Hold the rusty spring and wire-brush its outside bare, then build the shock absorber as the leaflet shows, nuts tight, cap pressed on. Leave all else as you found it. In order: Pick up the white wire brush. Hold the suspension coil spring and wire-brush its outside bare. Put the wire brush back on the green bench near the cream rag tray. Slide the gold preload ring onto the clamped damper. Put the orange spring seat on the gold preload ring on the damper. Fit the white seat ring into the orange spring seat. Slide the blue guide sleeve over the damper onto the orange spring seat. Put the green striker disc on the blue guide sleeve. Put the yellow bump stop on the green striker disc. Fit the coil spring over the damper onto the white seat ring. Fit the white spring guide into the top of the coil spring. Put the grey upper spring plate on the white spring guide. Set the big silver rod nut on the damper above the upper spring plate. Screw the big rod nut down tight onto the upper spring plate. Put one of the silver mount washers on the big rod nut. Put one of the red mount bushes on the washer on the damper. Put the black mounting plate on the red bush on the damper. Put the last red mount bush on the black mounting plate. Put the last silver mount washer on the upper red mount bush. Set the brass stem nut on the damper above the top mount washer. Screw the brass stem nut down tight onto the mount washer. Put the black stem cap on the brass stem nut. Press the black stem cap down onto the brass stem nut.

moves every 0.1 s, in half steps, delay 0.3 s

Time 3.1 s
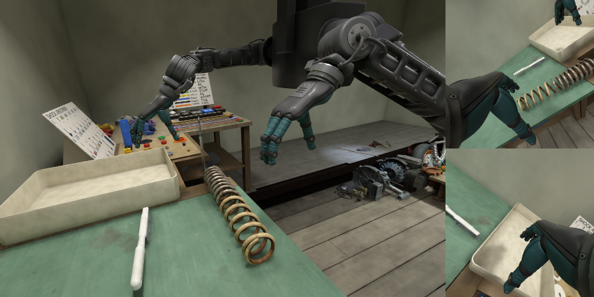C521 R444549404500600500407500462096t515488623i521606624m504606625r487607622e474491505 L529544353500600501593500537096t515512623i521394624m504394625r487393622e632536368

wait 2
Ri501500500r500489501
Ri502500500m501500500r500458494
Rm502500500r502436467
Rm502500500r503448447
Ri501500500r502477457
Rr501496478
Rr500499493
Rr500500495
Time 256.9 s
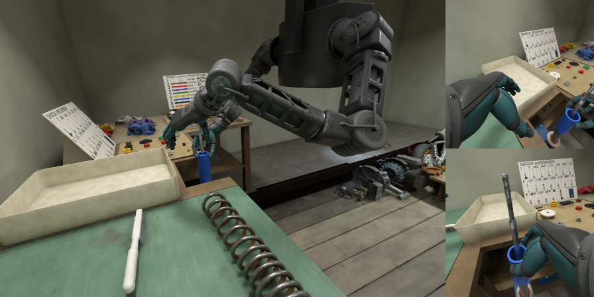C521 R473580443492579439401500514025t515518624i515572625m506545563r490543556e506546560 L471548398498587550600500504084t515503624i521404626m504404626r488403622e577545375

R499584501e513514496
R499592501e520518492
R500590503e523520489
R501580501e519518487
R500560500
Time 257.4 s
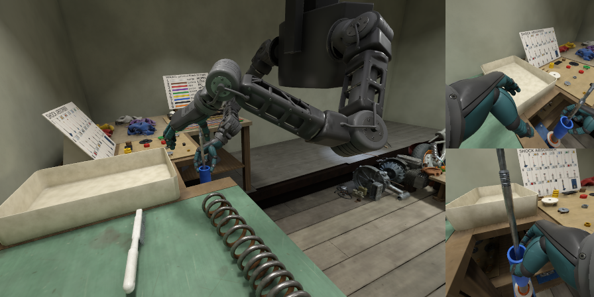C521 R472600443492579439401500514025t515518624i515572625m506545563r490543556e510549559 L470548398498587550600500504084t515503624i521404626m504404626r488403622e577545375

R500540500
R501528501
R500520500
hold
hold
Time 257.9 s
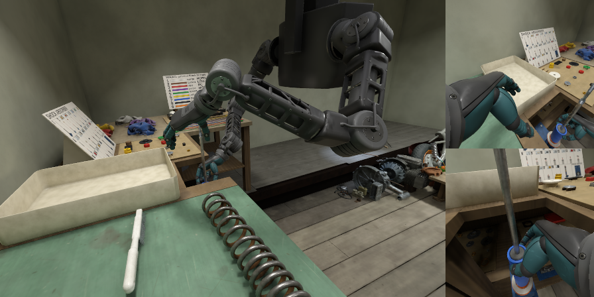C521 R472615443492579439401500514025t515518624i515572625m506545563r490543556e514553556 L470548398498587550600500504084t515503624i521404626m504404626r488403622e577545375

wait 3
R500502500t500517497
hold
hold
Rt500513498i502487497
Rt500504499i501496499
Rt500499500i500501500
Rt500497500i500503500
Rt500495500i500505500
Rt500491500i500511500m500499505r500498504
R500500500t500494500i500509500m500498507r500497506
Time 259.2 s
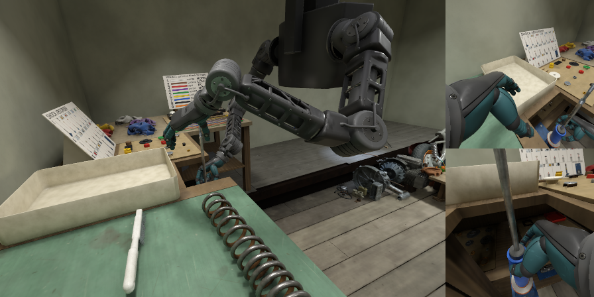C521 R472616443492579439401500514028t516516624i515574625m506545563r490543556e515554555 L470548398498587550600500504084t515503624i521404626m504404626r488403622e577545375

Ri500505500m500499508r500498507
Rt499500500m500500506r500499506
Rm500500505r500500504
R499498501r500500503
R500486506
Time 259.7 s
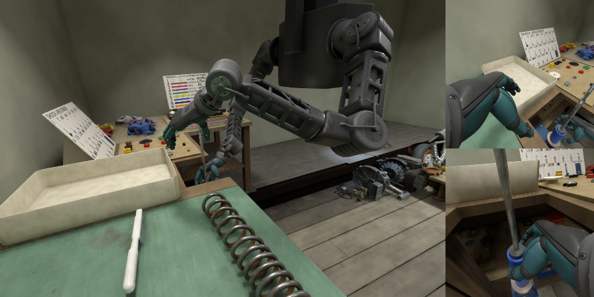C521 R472617443492579439401500514039t516509624i515584625m506544570r490541562e515554555 L470548398498587550600500504084t515503624i521404626m504404626r488403622e577545375

R501470510
R503450517e486482528
R503428517e481476532
R500406511e478472529
R500390506e474472522
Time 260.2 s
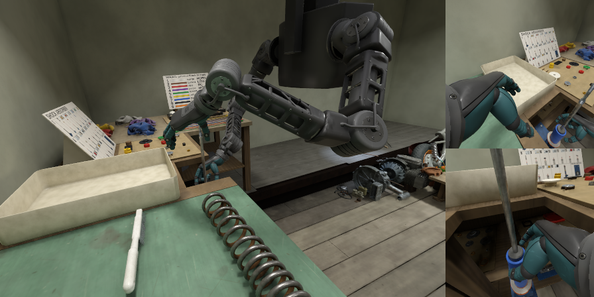C521 R473612445492579439401500514039t515509624i515584625m506543574r490541566e513552559 L471548398498587550600500504084t515503624i521404626m504404626r488403622e577545375

R500380503e472472517
R500380508e472470517
R502396531e480466534
R499422562500502500500e492462558
R481458586500514500500e505462571
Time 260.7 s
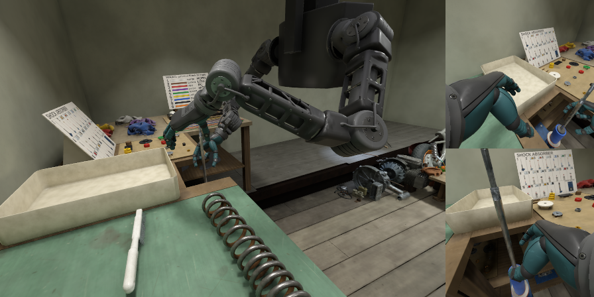C521 R473584448491579439401500514039t515509624i515584625m506543574r490541566e507544565 L471548398498587550600500504084t515503624i521404626m504404626r488403622e577545375

R456486599500524500500e512460569
R439500601500530500500e515462564
R432506603500534500500e515464558
R430508602500536500500e512464550
R430508602500534500500
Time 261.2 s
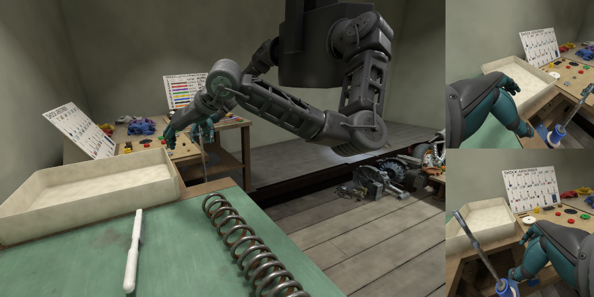C521 R466570468484579440403500526039t515509624i515584625m506543574r490541566e508533582 L471548398498587550600500504084t515503624i521404626m504404626r488403622e577545375

R428508601500534500500
R428508601500536500500
R431506601500536500500
R431506601500536500500e503470523
R428506601501534501500
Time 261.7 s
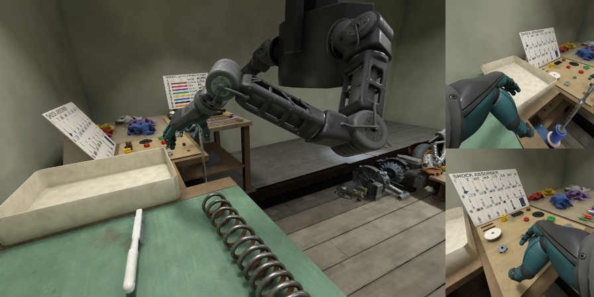C521 R449572493468579447415500552039t515509624i515584625m506543574r490541566e511526592 L470548398498587550600500504084t515503624i521404626m504404626r488403622e577545375

R428506601503534500500
R430508600501536499500
R431508598500536500500
R434506593500532500500e493492499
R441504583500528500500
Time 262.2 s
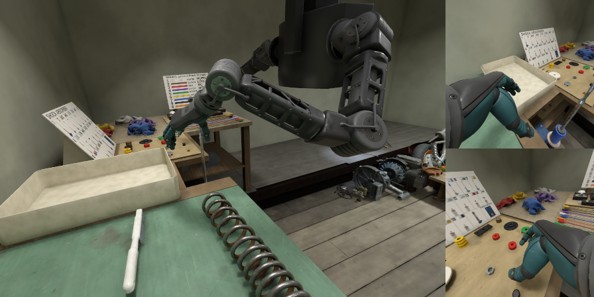C521 R427574524451579462439500579039t515509624i515584625m506543574r490541566e512519598 L470548398498587550600500504084t515503624i521404626m504404626r488403622e577545375

R457502559501520501500
R476504535501514501500
R490502515
hold
hold
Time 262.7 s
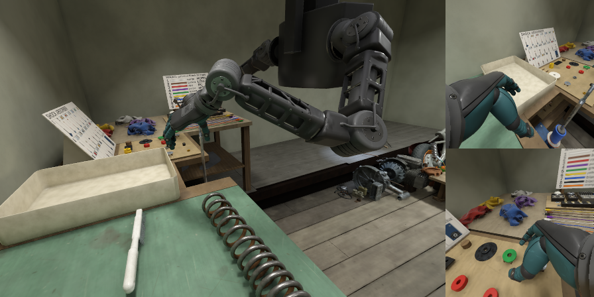C521 R412575545444579475459500591039t515509624i515584625m506543574r490541566e511518598 L470548398498587550600500504084t515503624i521404626m504404626r488403622e577545375

hold
R492508497
R482514493
R470522490
R465528487
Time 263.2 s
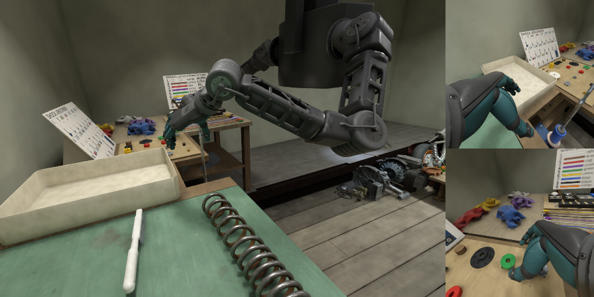C521 R411575547443579477462500593039t515509624i515584625m506543574r490541566e510519597 L471548398498587550600500504084t515503624i521404626m504404626r488403622e577545375

R470532490
R480532491
R492530497
R497524500
R500514500
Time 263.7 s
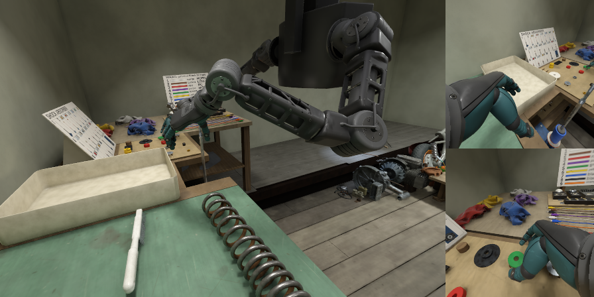C521 R403583544443579477462500593039t515509624i515584625m506543574r490541566e507526589 L470548397498587550600500504084t515503624i521404626m504404626r488403622e577545375

R500504500
hold
Rt500505500i500495500
hold
Ri500495500
Rt500504500i500495500
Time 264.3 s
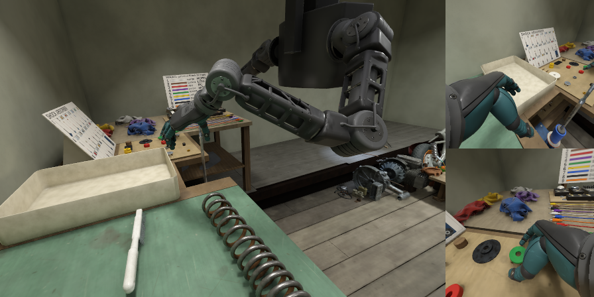C521 R402587544443579477462500593039t515509624i515584625m506543574r490541566e507527588 L470548398498587550600500504084t515503624i521404626m504404626r488403622e577545375

Rt500504500i500495500
Ri500495500
Rt500504500i500495500
Rt500504500i500496500
Rt500499500i500499500
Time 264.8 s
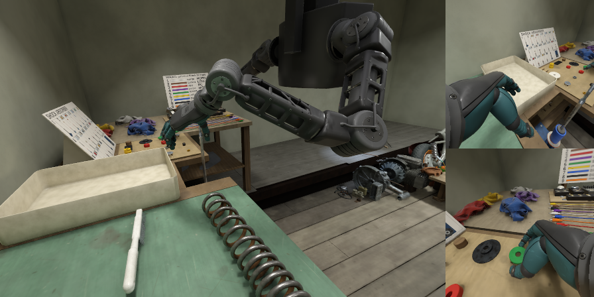C521 R402587544443579477462500593028t515516624i515575625m506543574r490541566e507527588 L470548398498587550600500504084t515503624i521404626m504404626r488403622e577545375

Rt500505499i500495499m500500499
Rt501512498i501488497m500500497r500500497
Rt501518497i502484496
R500498500m500500497r500500497
R500486500t501517497i502484497m500500497r500500497
R501470499m500500497
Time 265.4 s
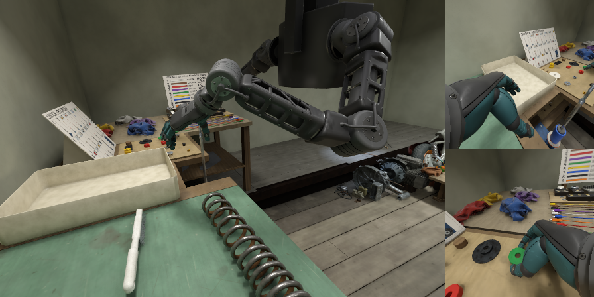C521 R402587544443579477462500593024t515518624i515572625m506543572r490541564e507527588 L470548398498587550600500504084t515503624i521404626m504404626r488403622e577545375

R509454489500496500500m500500497r500500497e497476514
R519446471500492500500m500500497r500501497e498472518
R536450448500484500500
R550460428499478499500m500500497r500501497
R556464423499476499500
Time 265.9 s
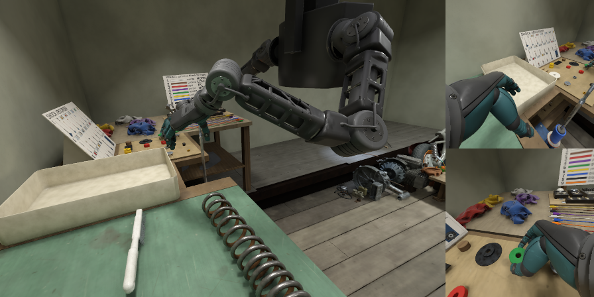C521 R404579542443579476460500592023t515519624i516571625m506544568r490541560e507523591 L470548398498587550600500504084t515503624i521404626m504404626r488403622e577545375

R556464420500476500500
R556462420500474500500m500501498r500501499
R555464419500474500500e494496497
R553464420500476500500e490498493
R555462419500476500500
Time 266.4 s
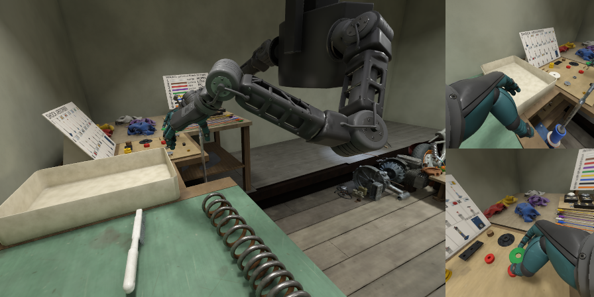C521 R416569525449579466445500583023t515519624i516571625m506544564r490542557e508521593 L471548398498587550600500504084t515503624i521404626m504404626r488403622e577545375

R556462420499474499500
R556464420499474499500
R553464420500476500500
R553462417500476500500e481512469
R555462419500476500500e478510466
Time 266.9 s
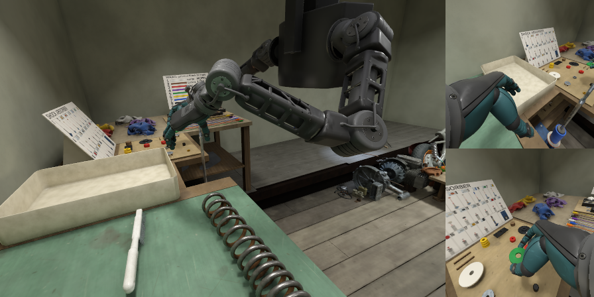C521 R433558500459579454425500566023t515519624i516571625m506545563r490543556e505523589 L471548398498587550600500504084t515503624i521404626m504404626r488403622e577545375

R555462421500474500500e478512460
R556464420500474500500e478516455
R555464419500476500500e475514449
R553464417499476499500
R555462419499474499500
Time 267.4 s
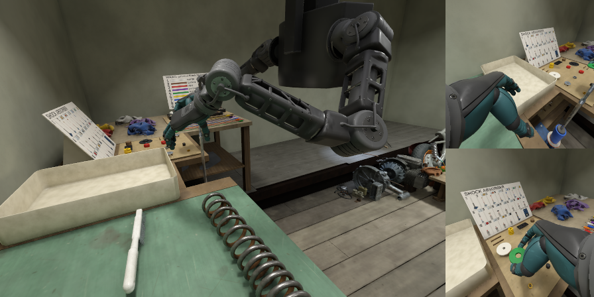C521 R449547478471579446412500547023t515519624i516571625m506545563r490543556e500527579 L470548398498587550600500504084t515503624i521404626m504404626r488403622e577545375

R556462420500474500500
R553464420500476500500e474504433
R549472424499478499500e478500438
R543482435500480500500
R527502459500486500500
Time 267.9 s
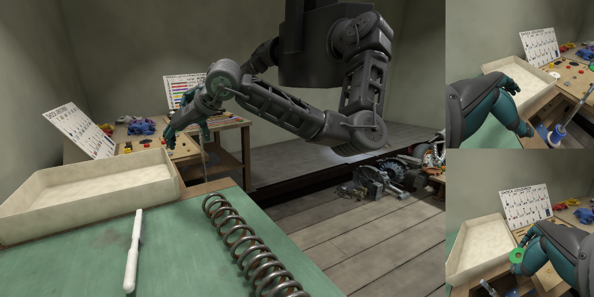C521 R464537456484579440403500526023t515519624i516571625m506545563r490543556e493530562 L471548398498587550600500504084t515503624i521404626m504404626r488403622e577545375

R513518482
R504516496
hold
hold
hold
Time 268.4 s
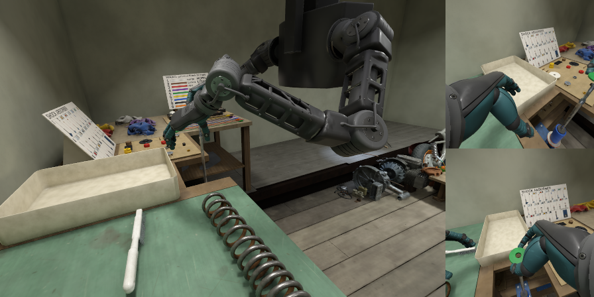C521 R472537443492579439401500514023t515519624i516571625m506545563r490543556e492532554 L471548398498587550600500504084t515503624i521404626m504404626r488403622e577545375

R499508499
R497518497
R499528499
R500536500
R500548500
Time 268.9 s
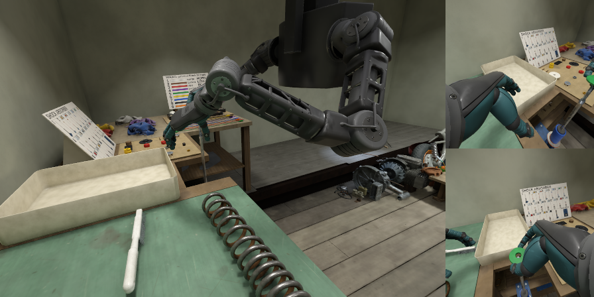C521 R472539443492579439401500514023t515519624i516571625m506545563r490543556e492532555 L470548398498587550600500504084t515503624i521404626m504404626r488403622e577545375

R500556500e513512516
R500544500
R500528500
R500514500
hold
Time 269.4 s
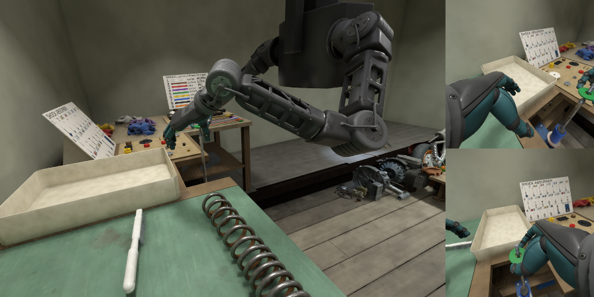C521 R472550443492579439401500514023t515519624i516571625m506545563r490543556e495535557 L471548398498587550600500504084t515503624i521404626m504404626r488403622e577545375

hold
R500508500
R499518499
R500528500
R500536500
R500558500
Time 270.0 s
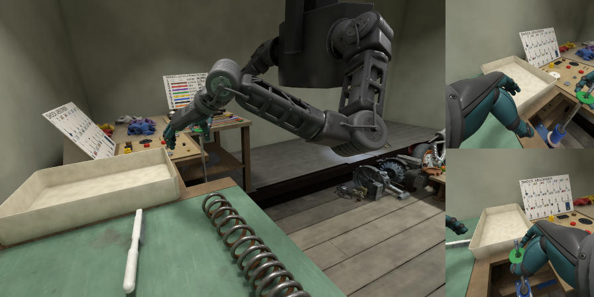C521 R472554443492579439401500514023t515519624i516571625m506545563r490543556e497537558 L470548398498587550600500504084t515503624i521404626m504404626r488403622e577545375

R500580500e518516510
R500598500t502518497i501484496e521518510
R499606501e525524506
R501610501e527526502
R501608501e525526497
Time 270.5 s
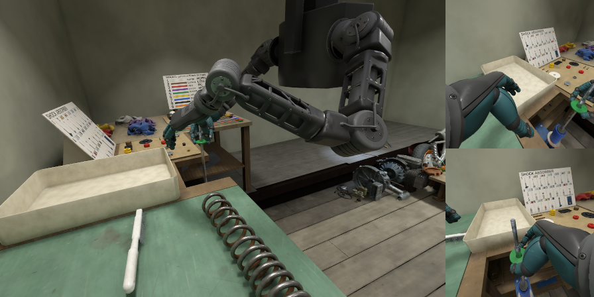C521 R472569443492579439401500514023t515519624i516571625m506545563r490543556e501541560 L471548397498587550600500504084t515503624i521404626m504404626r488403622e577545375

R500606500e526526492
R500598500e524524488
R500576500e519518487
R500554500
R499536501
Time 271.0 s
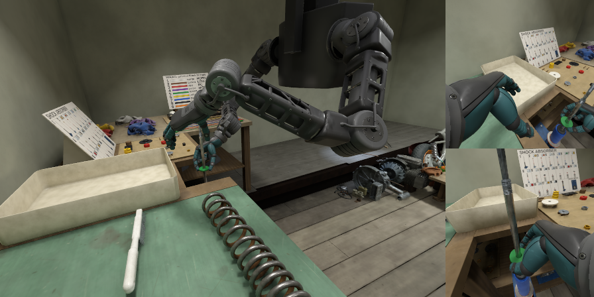C521 R472598443492579439401500514023t517520624i514571625m506545563r490543556e508548558 L470548398498587550600500504084t515503624i521404626m504404626r488403622e577545375

R500524500t499518496i503483496
R500512500
hold
hold
Rt500509498i501491498
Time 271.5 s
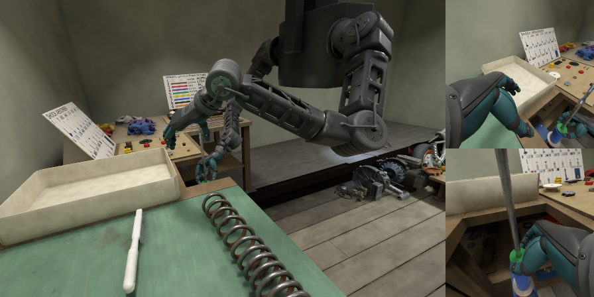C521 R472610442492579439401500514022t516520624i515570625m506545563r490543556e511550556 L471548398498587550600500504084t515503624i521404626m504404626r488403622e577545375

Rt501500500i499500500
Rt500498500i500502500
Rt500496500i500504500
Rt499491500i500510500m500499503r500499502
Rt499491500i500510500m500499506r500499505
Rt500496500i500507500r500499505
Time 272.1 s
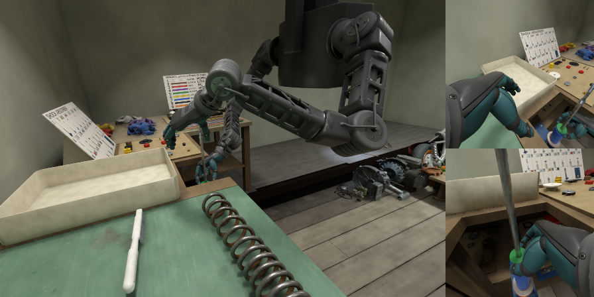C521 R472610443492579439401500514026t516518624i515573625m506545563r490543556e511550556 L470548398498587550600500504084t515503624i521404626m504404626r488403622e577545375

Ri500502500m500500506r500499506
Rt500501500m500500506r500499505
Rt500501500r500499504
R500492503
R501480507m500500501
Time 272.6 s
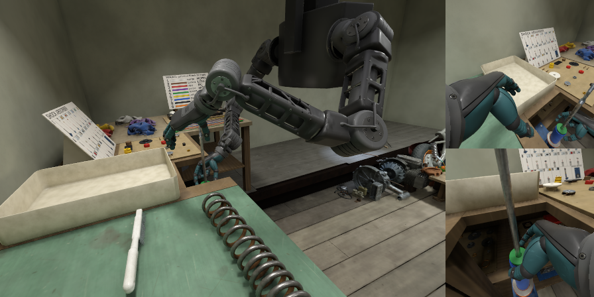C521 R472610443492579439401500514037t515510624i515582625m506543569r490541562e511550556 L470548398498587550600500504084t515503624i521404626m504404626r488403622e577545375

R501462513r500500501
R503444517e486480528
R501422516e478472529
R500402508e476472524
R500390506e474470520
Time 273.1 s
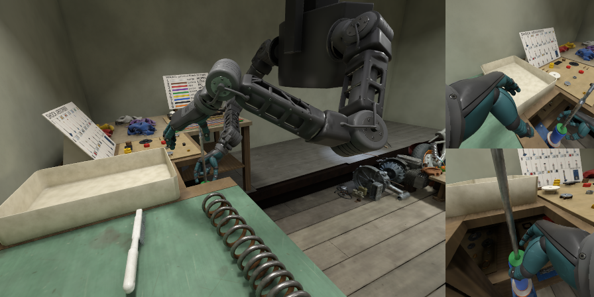C521 R472604445492579439401500514036t515511624i515582625m506543574r490540566e509548560 L471548398498587550600500504084t515503624i521404626m504404626r488403622e577545375

R503388511e474468520
R497402531t500502500i500498500
R485430559t500508500i500492500m500500499r500500498
R457460570500504500500t500502500i500497500m500501500r500500499
R419486560500508500500t500509499i501491499m500500499r500500498e492458547
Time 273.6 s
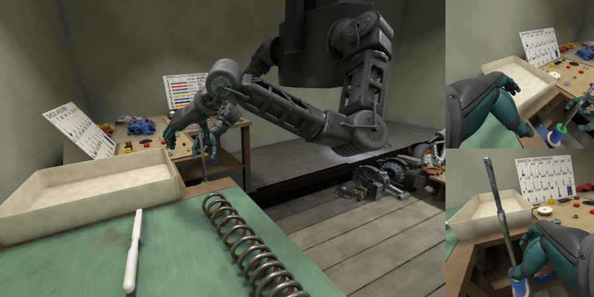C521 R473577448492579439401500514036t515511624i515582625m506543574r490540566e503539567 L470548397498587550600500504084t515503624i521404626m504404626r488403622e577545375

R393500546500508500500t500499500i500501500m500500501r500500501e487462530
R385502543500508500500e488470520
R386504544500510500500e489476511
R386504544500510500500
R385504543500510500500
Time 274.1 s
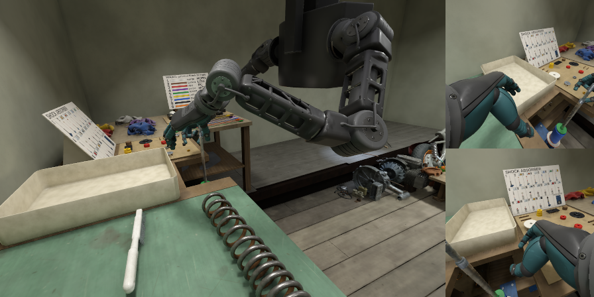C521 R454570464489579440402500519026t515518624i515575625m506543574r490540565e501529578 L470548397498587550600500504084t515503624i521404626m504404626r488403622e577545375

R385504543499510501500
R388504543499510501500
R386504544501510501500e479486479
R385504543501510501500e475486471
R386504541500510500500e475490466
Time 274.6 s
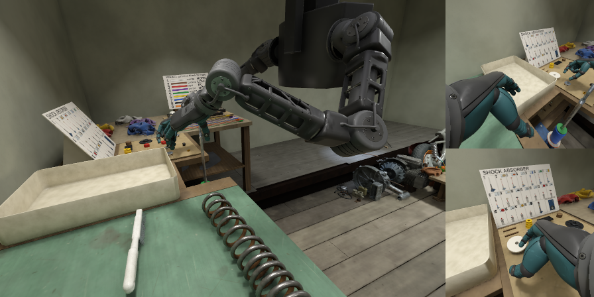C521 R422571476483578440404501527030t515515624i515578625m506543574r490540566e497525577 L470548398498587550600500504084t515503624i521404626m504404626r488403622e577545375

R392504541500510500500e475492460
R401502539500510500500e475490457
R420502530501508501500
R449502519
R473502510500504500500
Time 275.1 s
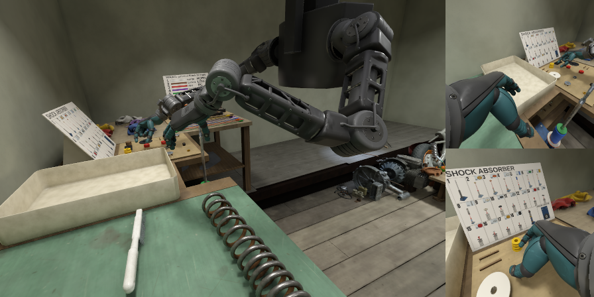C521 R392572487479579442407501536030t515515624i515578625m506543574r490540566e490522568 L471548398498587550600500504084t515503624i521404626m504404626r488403622e577545375

R490502504
hold
hold
hold
hold
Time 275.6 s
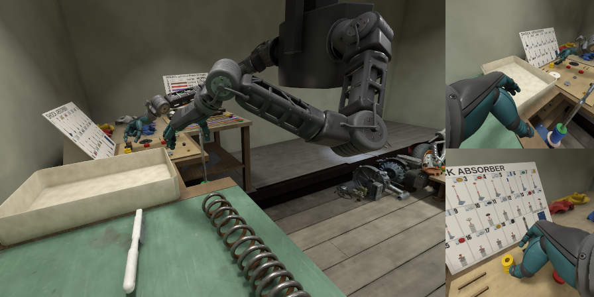C521 R382573491476579443408501539030t515515624i515578625m506543574r490540566e488521563 L470548398498587550600500504084t515503624i521404626m504404626r488403622e577545375

R496504487
R492510474
R489518463
R489526463
R493532476
R496536490
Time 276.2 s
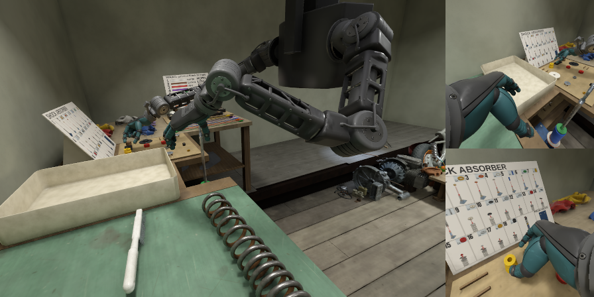C521 R381574488476579443408501539030t515515624i515578625m506543574r490540566e487523558 L470548398498587550600500504084t515503624i521404626m504404626r488403622e577545375

R497534500
R500528500
R501516501
hold
hold
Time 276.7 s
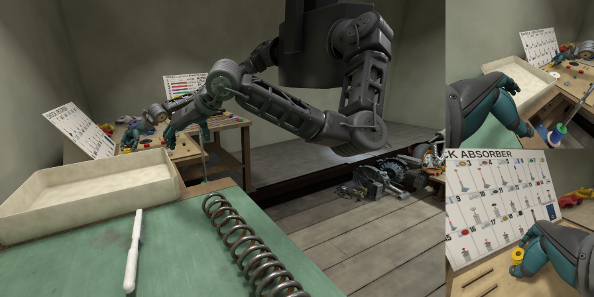C521 R379583483476579443408501539030t515515624i515578625m506543574r490540566e487525550 L471548398498587550600500504084t515503624i521404626m504404626r488403622e577545375

Rt500505500i500495500
hold
Rt500505500i500495500
Rt500504500i500495500
Rt500504500i500495500
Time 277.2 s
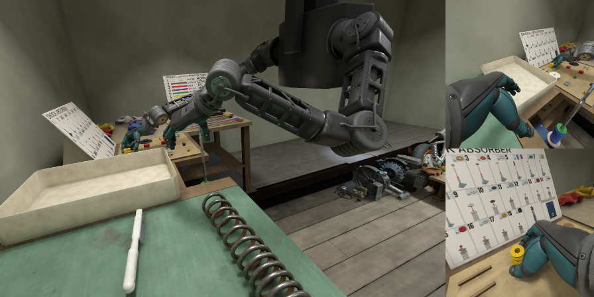C521 R379584483476579443408501539027t515517624i515576625m506543574r490540566e487526550 L470548398498587550600500504084t515503624i521404626m504404626r488403622e577545375

Rt500504500i500495500
Rt500504500i500495500
Rt500505500i500497500
Rt500506499i501494499m500500499
Rt500512497i501488496m500500497r500500497
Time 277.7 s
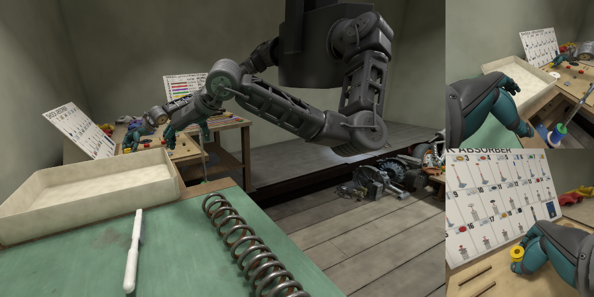C521 R379584483476579443408501539018t516523625i515569626m506543574r490540566e487526550 L470548398498587550600500504084t515503624i521404626m504404626r488403622e577545375

R500498500t501517495i502482494
R500486500i502483495m500500497r500500497
R501468499t501518495i502483495m500500497r500500497
R516452493500498500500m500500497e497484531
R533442485500496500500i503483495m500500497r500500497e501482544
R560444475500494500500
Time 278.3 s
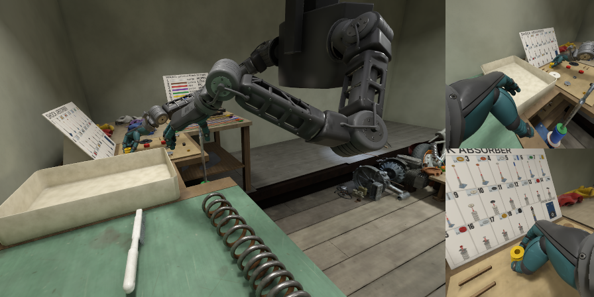C521 R379582483476579443408501539015t515525624i515567625m506544571r490540563e487525552 L471548397498587550600500504084t515503624i521404626m504404626r488403622e577545375

R581450466500492500500m500500497r500501497
R591456461500492500500
R591454461500492500500m500500497r500501498
R590454460499492499500
R590454460499492499500m500501498r500501498e505490523
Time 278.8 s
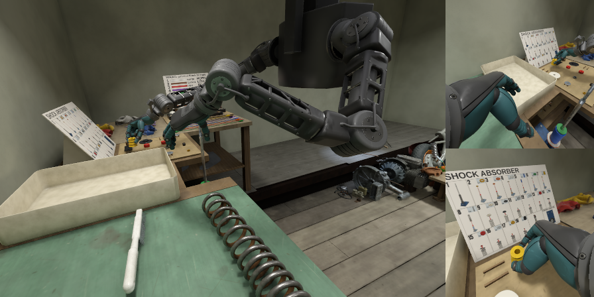C521 R394568477478579442406500535015t515525624i516567625m507544566r490541558e489523565 L471548398498587550600500504084t515503624i521404626m504404626r488403622e577545375

R592454460500492500500
R591454461500492500500
R590454460501492499500
R590454460501492499500
R590454460499492499500e494496494
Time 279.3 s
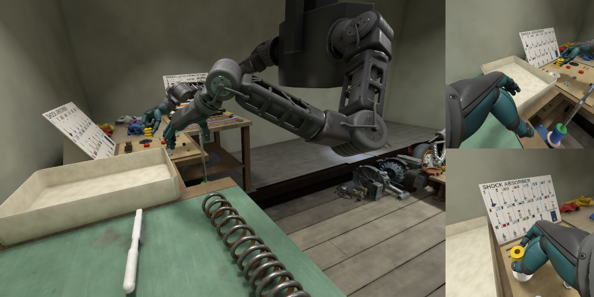C521 R419555466482579441404499529016t515525624i516567625m507545564r490542556e491522570 L470548398498587550600500504084t515503624i521404626m504404626r488403622e577545375

R591454461499492499500e492494489
R591454461500492500500e490498479
R590452460500492500500e489500472
R590454460500492500500e486502463
R588456461501492499500e485502459
